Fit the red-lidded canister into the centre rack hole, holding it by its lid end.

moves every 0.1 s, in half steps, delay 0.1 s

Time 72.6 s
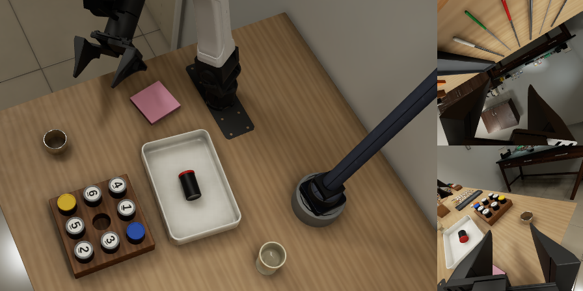C562 R476750415473536411407512534075 L541751261420546461504439421075

hold
R504500488502494498500
R513498472508486496496
R529498445516472490500
R552498415528456487492
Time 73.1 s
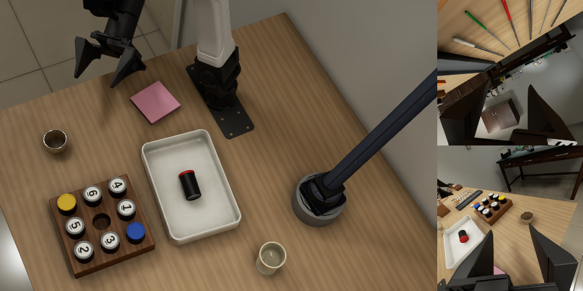C562 R476750413476537410406513531071 L541751261420546461504439421075

R579500396540444483500
R605504388550436481493
R629518391558436481500
R648534400564438484495
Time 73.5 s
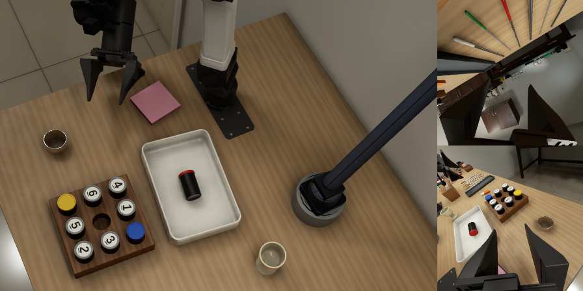C562 R486748398500551414401510506056 L541751261420546461504439421075

R662546408568442488500
R666554420572448498500
R656564434572454512500
R637574445569460526500
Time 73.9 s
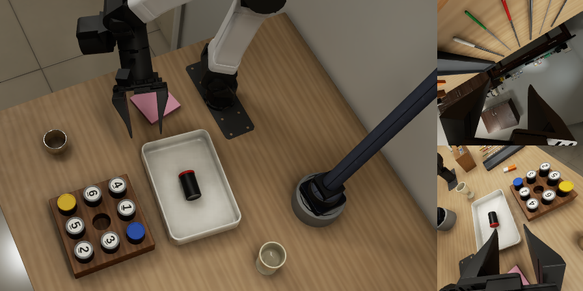C562 R509751384524571434403512478051 L541751261420546461504439421075

R603580458561472535500
R561582471551484537500
R522574483537496533500
R492562490525506527500
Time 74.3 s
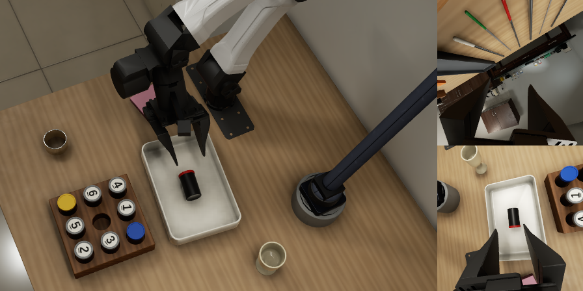C562 R525760378524587456408505461051 L541751261420546461504439421075

R480546494
R478532495
hold
hold
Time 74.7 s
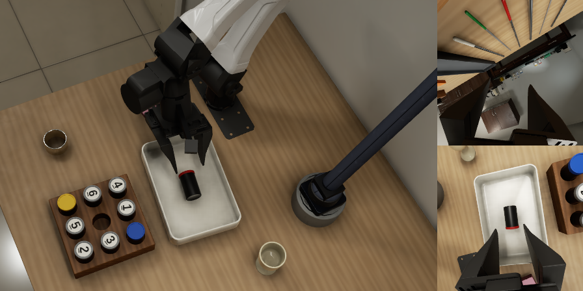C562 R524764377516591461407501464051 L541751261420546461504439421075

R494510500
hold
hold
R502514502502502502500
R504520498502502504500
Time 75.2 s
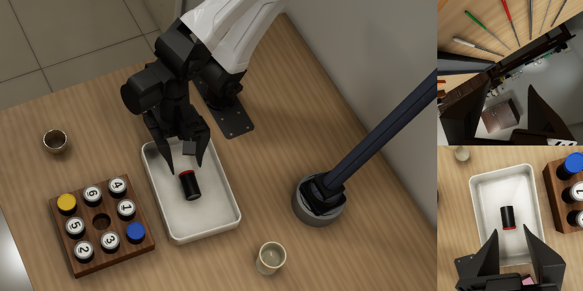C562 R523765377515591461406500465051 L541751261420546461504439421075

R506534498502504504500
R508548498
R504556498504506504500
R500558498
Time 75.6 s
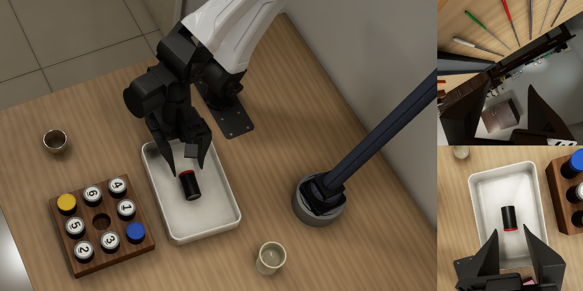C562 R524767377515591461406500465051 L541751261420546461504439421075

R494550496
R490540496500504504500
R490530496
R492522496
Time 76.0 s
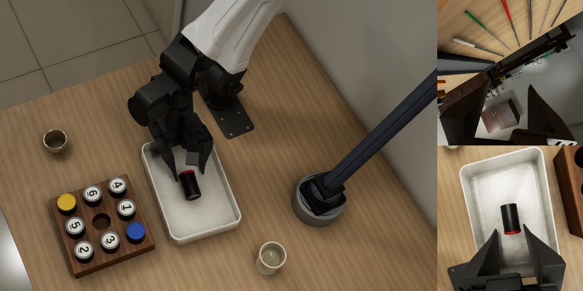C562 R525774377514592462406501466051 L541751261420546461504439421075

R492516498
hold
hold
R500510502502502500471
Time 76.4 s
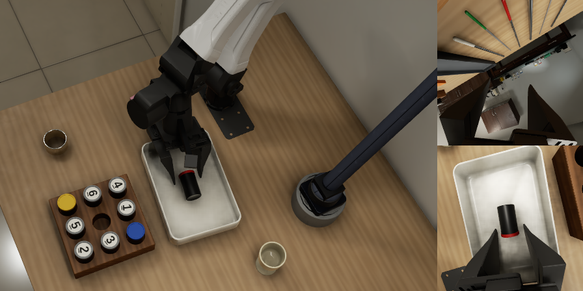C562 R524775376513591461406499466051 L541751261420546461504439421075

hold
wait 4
R490486494500492510500
R480462482499484522500
R467438469499468538500
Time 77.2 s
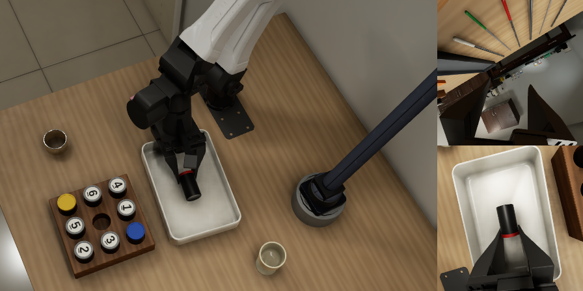C562 R524775376513591461406499466031 L541751261420546461504439421075

R453416455501452554500
R439402447502440568500
R433404446506434574500
R429416452514430578500
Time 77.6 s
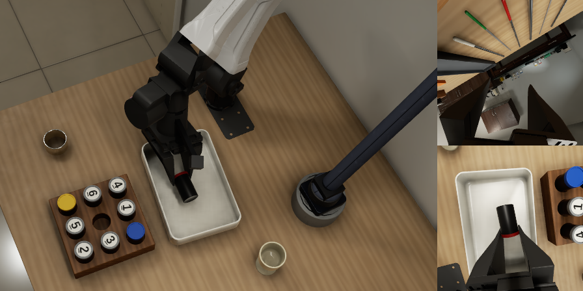C562 R518765370501591460415479452031 L541751261420546461504439421075

R423426454522428581500
R417434456526428583500
R413440456528428587500
R407446456532428589500
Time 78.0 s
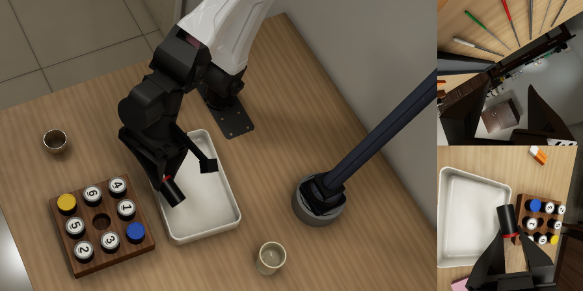C562 R509754362482590461442459430031 L541751261420546461504439421075

R403452456534428591500
R397460452536430593500
R393464447536432595500
R395472449538434597500
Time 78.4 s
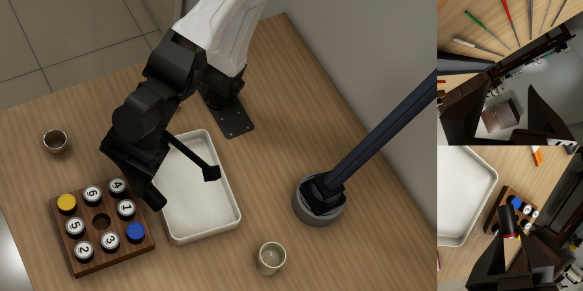C562 R499749356463586464480455413031 L541751261420546461504439421075

R403478454540438597500
R411486460542444597500
R421490464542450595500
R435496472538458585500
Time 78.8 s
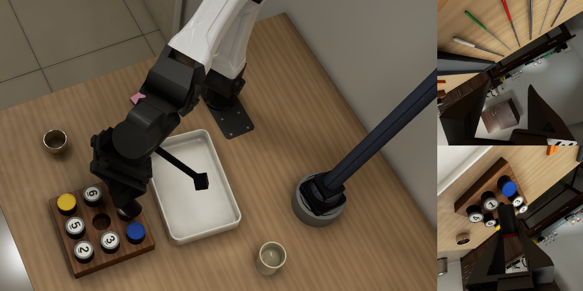C562 R490748351443574464518469407031 L541751261420546461504439421075

R452512487536468573500
R464520495
R474518499519488538500
R480514498
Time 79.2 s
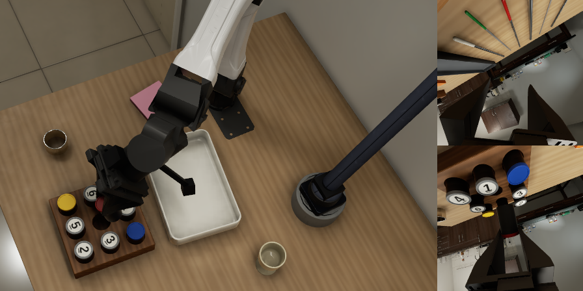C562 R485749349429561464539490408031 L541751261420546461504439421075

R486510498
R490510496
R494510496
hold
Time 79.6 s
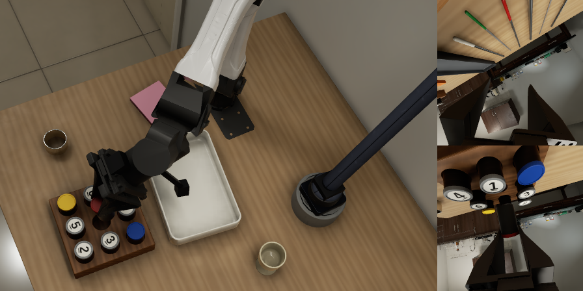C562 R483750349426556464540495409031 L541751261420546461504439421075

hold
hold
hold
R498526500504498498500
R496536500506496496500
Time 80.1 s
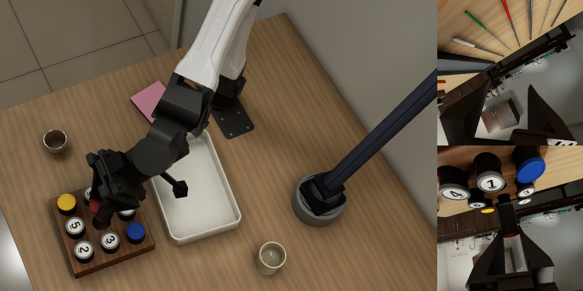C562 R482749349425555463541495409031 L541751261420546461504439421075

R494548498
R492554498
R492554496
R492552496
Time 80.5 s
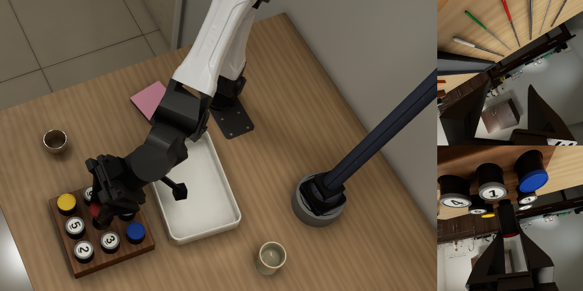C562 R482755349426557464541496409031 L541751261420546461504439421075

R492546498
R494540498
R494534498
R494530500500498500500
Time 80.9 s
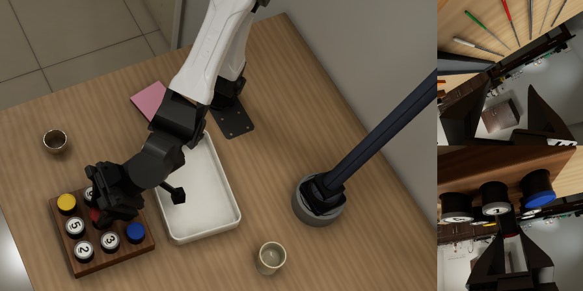C562 R482760349427558464542497409031 L541751261420546461504439421075

R494524500
R496524500
R496526500
R494528500502500498500
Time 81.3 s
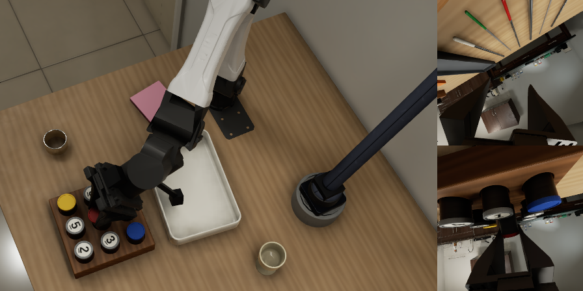C562 R481760349426557464542497409031 L541751261420546461504439421075

R490526502502502500500
R488526504502504504500
R492522500500502506500
R496514498496502510500
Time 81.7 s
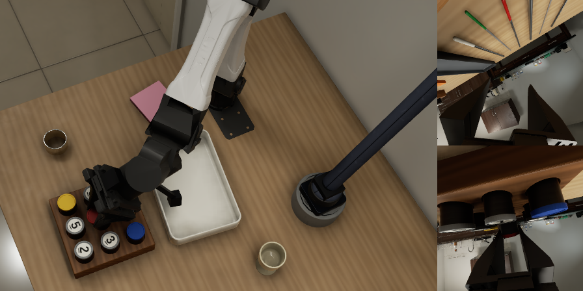C562 R481763349426557465541498409031 L541751261420546461504439421075

R498502498494502512500
R502496500492502514500
R500494502
R500492504
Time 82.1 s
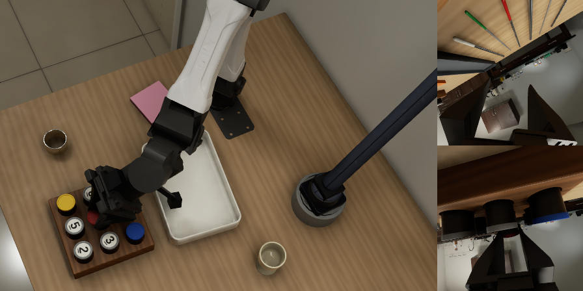C562 R481764349424554464541498409031 L541751261420546461504439421075

hold
hold
R496484500492502514500
R496478496486504520500
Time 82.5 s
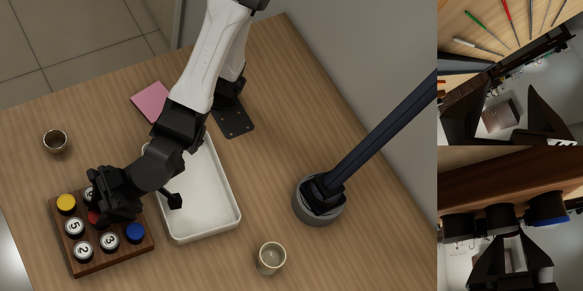C562 R481764349424553464541497409031 L541751261420546461504439421075

R492472494479504526500
R490470492477504529500
R494490494483504526500
R498512500492502520500
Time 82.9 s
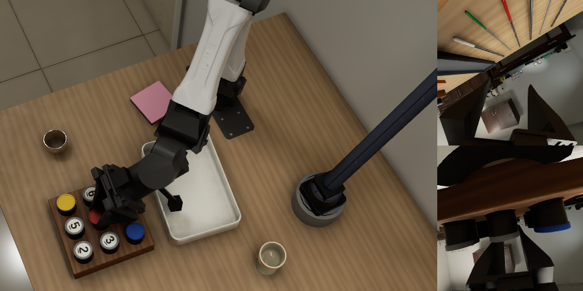C562 R482765349420547462541496409031 L541751261420546461504439421075

R502522504500500512500
R504530508506500506500
R504526508508500502500
R504518510508500500510
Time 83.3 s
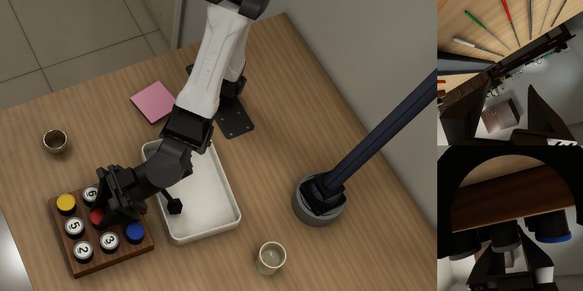C562 R482766349418543461541496409031 L541751261420546461504439421075

R504518510508500500509
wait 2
R504512508506500500500
R500492500502500500500
R498468494500500498500
R498446492500500492500
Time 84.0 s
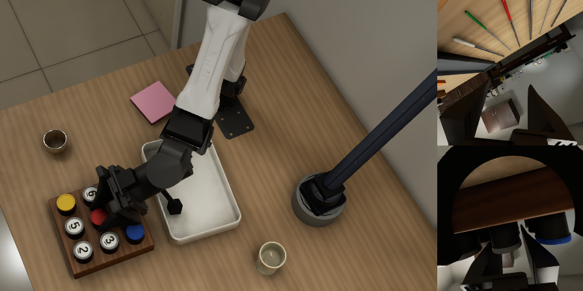C562 R482766350418543462541497409040 L541751261420546461504439421075

R502420494500500482512
R514392494503500472500
R530384505507500458519
R547406523519500446500
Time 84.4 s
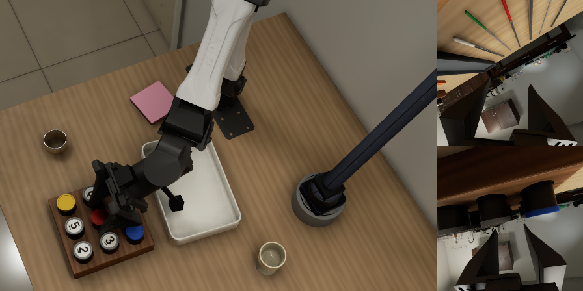C562 R482757347420546461541495409063 L541751261420546461504439421075

R561440539531500439507
R567476552535500439500
R565502558537500443500
R553518553531500453500
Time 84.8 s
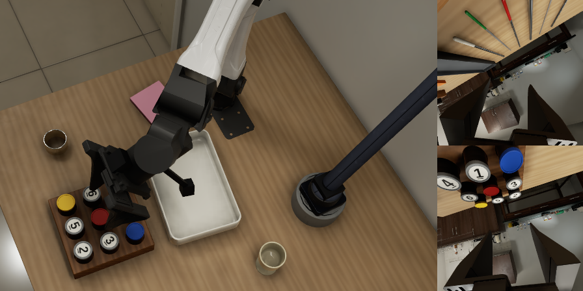C562 R486742347431563463541491409075 L541751261420546461504439421075

R539528543
hold
hold
hold
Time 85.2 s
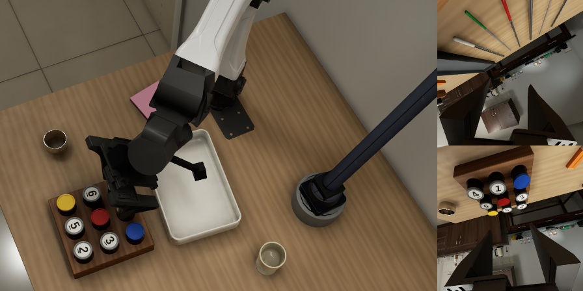C562 R490745352440574470540495409075 L541751261420546461504439421075

R502502502502502494500
hold
hold
R498498496
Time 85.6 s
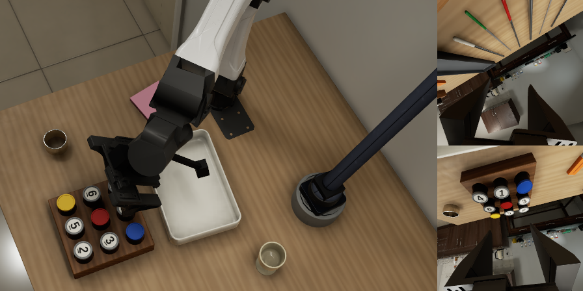C562 R491746353441575471540496409075 L541751261420546461504439421075

hold
hold
hold
hold
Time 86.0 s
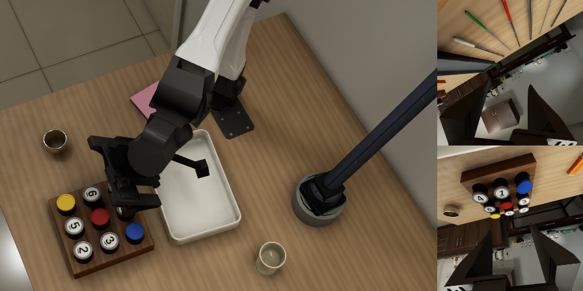C562 R491746353441575471540496408075 L541751261420546461504439421075

hold
hold
hold
hold
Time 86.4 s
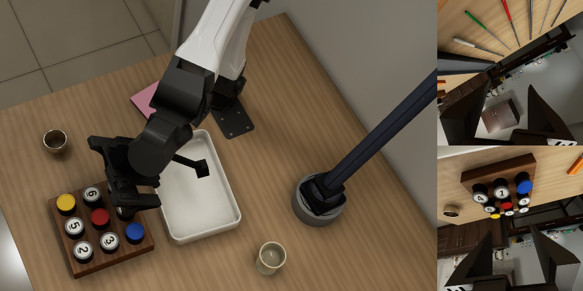C562 R491746353441575471540496408075 L541751261420546461504439421075

done
